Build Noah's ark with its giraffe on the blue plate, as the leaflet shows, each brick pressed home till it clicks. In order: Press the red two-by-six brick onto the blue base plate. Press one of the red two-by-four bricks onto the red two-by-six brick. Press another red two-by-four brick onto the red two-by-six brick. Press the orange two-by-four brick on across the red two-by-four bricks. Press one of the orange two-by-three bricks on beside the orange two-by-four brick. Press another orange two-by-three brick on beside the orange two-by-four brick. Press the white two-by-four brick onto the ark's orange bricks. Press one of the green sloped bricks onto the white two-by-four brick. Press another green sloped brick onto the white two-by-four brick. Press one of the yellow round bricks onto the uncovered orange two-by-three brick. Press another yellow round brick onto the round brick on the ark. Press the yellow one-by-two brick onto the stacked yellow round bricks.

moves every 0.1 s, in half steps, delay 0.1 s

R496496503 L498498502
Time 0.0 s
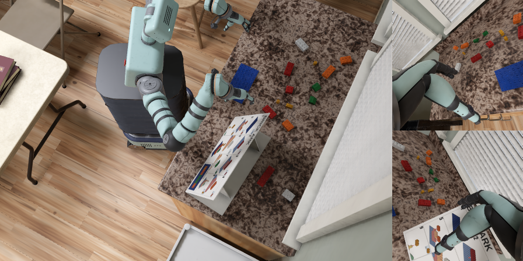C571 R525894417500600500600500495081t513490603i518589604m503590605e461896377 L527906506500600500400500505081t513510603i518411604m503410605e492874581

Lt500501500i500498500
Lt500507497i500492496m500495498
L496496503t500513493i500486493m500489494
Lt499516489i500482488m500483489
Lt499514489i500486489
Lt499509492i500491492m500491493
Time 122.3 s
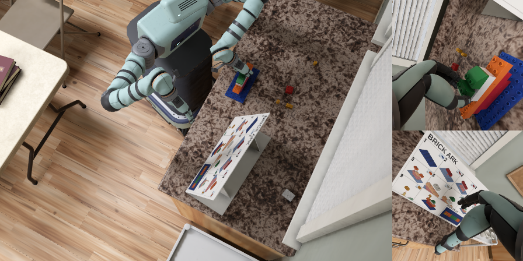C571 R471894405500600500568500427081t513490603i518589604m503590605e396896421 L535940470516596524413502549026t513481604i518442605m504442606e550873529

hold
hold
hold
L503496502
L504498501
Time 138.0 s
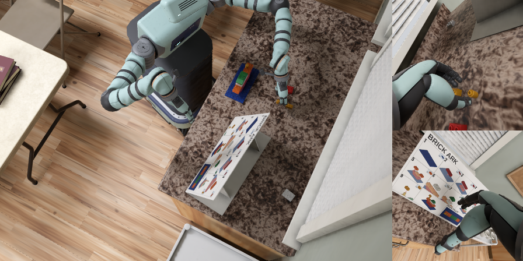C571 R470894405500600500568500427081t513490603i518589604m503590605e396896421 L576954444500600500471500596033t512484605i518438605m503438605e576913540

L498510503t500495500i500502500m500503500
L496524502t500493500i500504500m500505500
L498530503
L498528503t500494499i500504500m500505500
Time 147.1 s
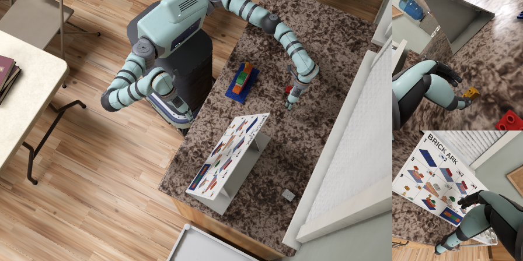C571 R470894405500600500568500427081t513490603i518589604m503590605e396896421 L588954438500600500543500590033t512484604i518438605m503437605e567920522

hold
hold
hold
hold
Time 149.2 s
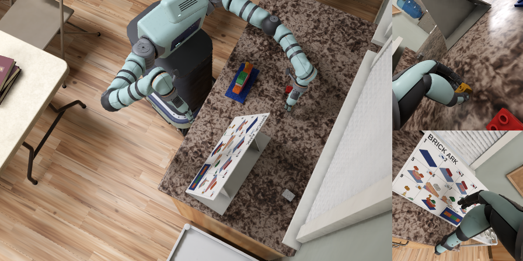C571 R470894405500600500568500427081t513490603i518589604m503590605e396896421 L588962438500600500543500590014t513474605i517446605m503450606e568925523

Li500504500m500499499
L499492504i500507500
L498482506t500498500i500502500
L497470505t501491498i500504498m500503499
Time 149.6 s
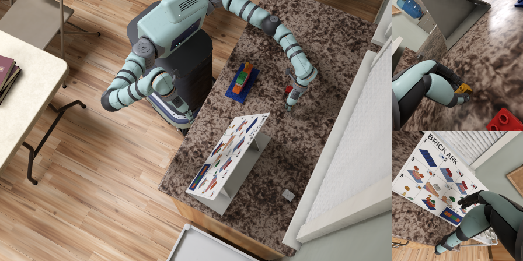C571 R470894405500600500568500427081t513490603i518589604m503590605e396896421 L588962438500600500543500590014t513477605i518450606m503449605e568924523

L498460503t501485496i500507497m500505499
L498462503t502482494i499510495m500505498
L497474505t502484495
L498486503t502484495i499511496m501506498
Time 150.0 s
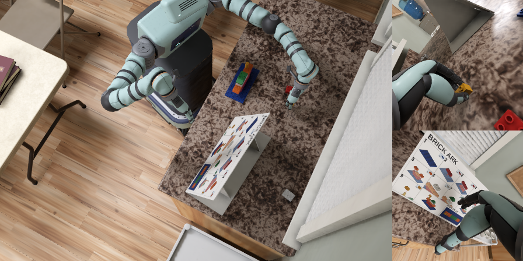C571 R470894405500600500568500427081t513490603i518589604m503590605e396896421 L588955438500600500543500590011t513474604i518451605m503450605e567921522

L499494504
hold
hold
L490494515498490499500
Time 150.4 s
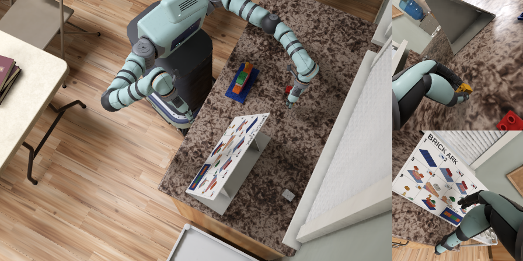C571 R470894405500600500568500427081t513490603i518589604m503590605e396896421 L588953438500600500543500590011t513474604i517451605m504451605e567920522

L477492525498478499500e539498562
L467488536498470499500
L462484544498466499500
L458480546498464499500
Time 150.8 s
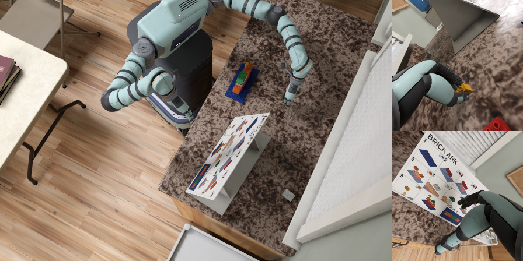C571 R471894405500600500568500427081t513490603i518589604m503590605e396896421 L583952442501600499529500596011t513474604i517451605m504451605e574919534

L453476545497462500500
L452476547499464502500
L452474547500464500500
L453472545501462498500
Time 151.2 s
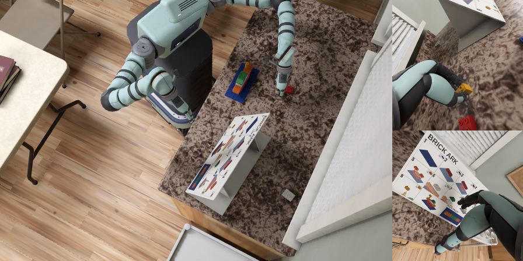C571 R470894405500600500568500427081t513490603i518589604m503590605e396896421 L574948452503600499501501600011t513474604i517451605m504451605e579911549

L455470546501462498500
L455470546500464500500
L453470545500464500500
L453470545501462498500
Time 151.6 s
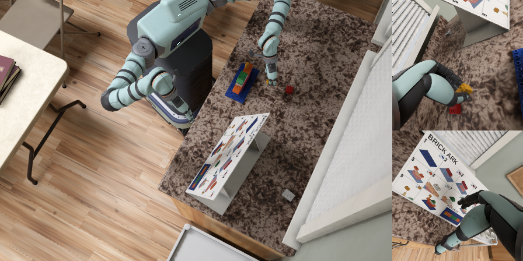C571 R470894405500600500568500427081t513490603i518589604m503590605e396896421 L563942462504600499473502596011t513474604i517451605m504451605e578902556

L456468545501462498500
L457470543501464498500
L455472542503464500500
L457474540503462500500
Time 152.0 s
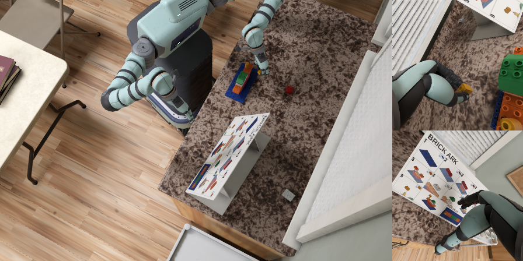C571 R470894405500600500568500427081t513490603i518589604m503590605e396896421 L554936472506600500447503585011t513474604i517451605m504451605e574892558

L459476540501462498500
L465480536503462500500
L468484531503462500500
L474492526503466500500
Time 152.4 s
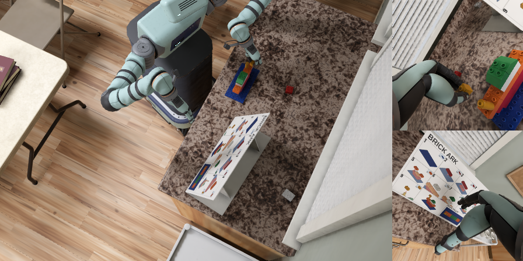C571 R470894405500600500568500427081t513490603i518589604m503590605e396896421 L545932480507600503425503566011t513474604i517451605m504451605e568880556

L482502519503470500500
L490510510501482498500
L497516505500494500500
L499510504
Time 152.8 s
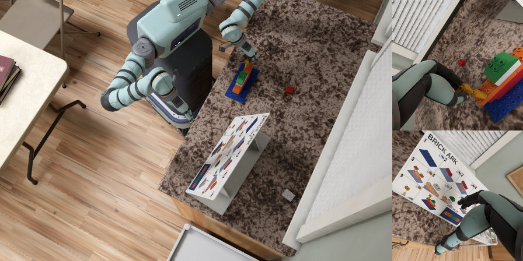C571 R470894405500600500568500427081t513490603i518589604m503590605e396896421 L541932484507600505413503549011t513474604i517451605m504451605e562873552

L499502504
hold
hold
Lm500506497
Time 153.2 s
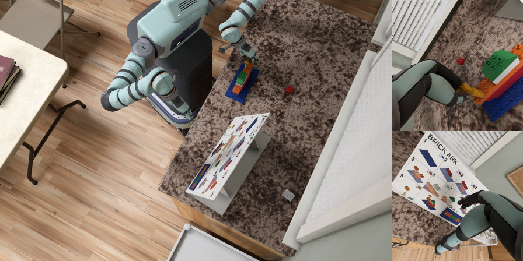C571 R471894405500600500568500427081t513490603i518589604m503590605e396896421 L541935484506600506412503548011t513474604i517451605m504451605e562873551

hold
L502498501
L503498500
hold
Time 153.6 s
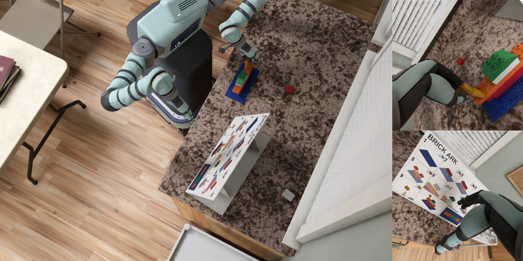C571 R470894405500600500568500427081t513490603i518589604m503590605e396896421 L541935484506600506413503548011t513474604i517451605m504451605e562873551

hold
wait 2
L498500503500502503500
L498502503
L500504503
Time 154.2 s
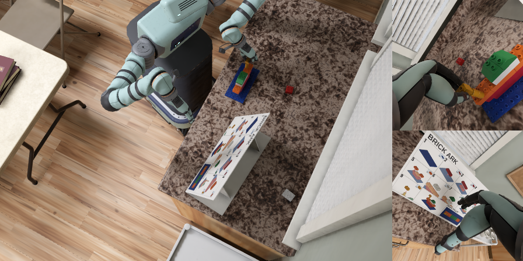C571 R470894405500600500568500427081t513490603i518589604m503590605e396896421 L541935484505600506413502549011t513474604i517451605m504451605e562874551

L500506503
L499506502
hold
hold
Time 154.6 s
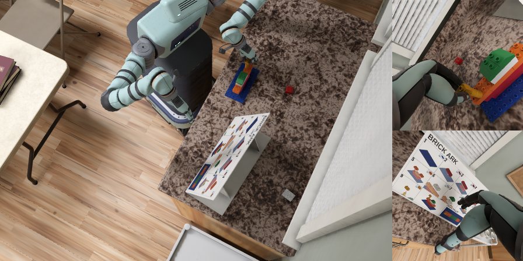C571 R470894405500600500568500427081t513490603i518589604m503590605e396896421 L541936484505600506413502549010t513474604i517451605m504451605e563874551

Li500510496
hold
L499500504
L499502504
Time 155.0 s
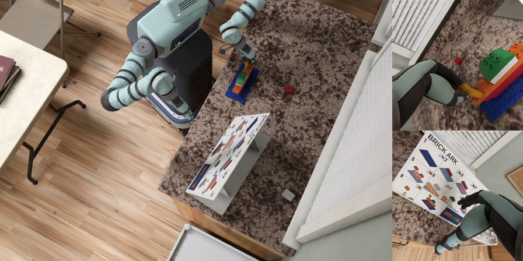C571 R470894405500600500568500427081t513490603i518589604m503590605e396896421 L541937484505600506413501549010t513474604i518451605m504451605e563875550

L500504503
L499506502
hold
L500506503
hold
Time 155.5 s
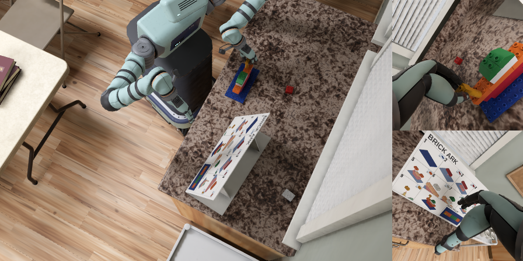C571 R470894405500600500568500427081t513490603i518589604m503590605e396896421 L541937484505600506413502549010t513474604i518451605m504451604e563875550

hold
L500502503t501492498i500504499m500503499
L500498503t501500500i500501500m500501500
L500496503t500501500i500499500m500499500
Lt500501500i500498500m500498500
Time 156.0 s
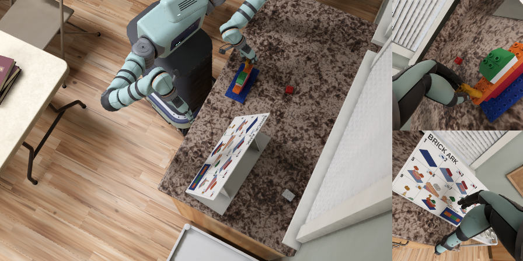C571 R470894405500600500568500427081t513490603i518589604m503590605e396896421 L541937484505600506413501549012t513475605i518450605m504451605e563875550

Lt500501500i500498500m500497500
L498492503t500502500i500497500m500497500
L498478503t500508500i500491500m500491500
L500460503t500513500i500485500m500486501
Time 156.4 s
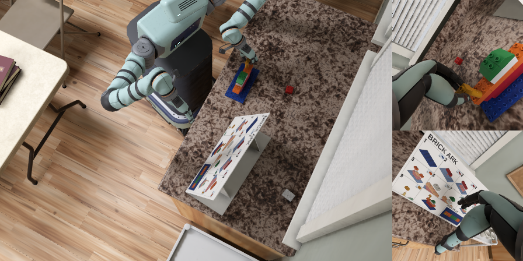C571 R470894405500600500568500427081t513490603i518589604m503590605e396896421 L541936484505600506413501549018t513478605i518447605m504447605e562874551

L500442503t500516500i500482500m500482501
L499434504t500517500i499482500m500482500
L500446503t500518500i499482500m500482500
L499464502t500514499m500486499
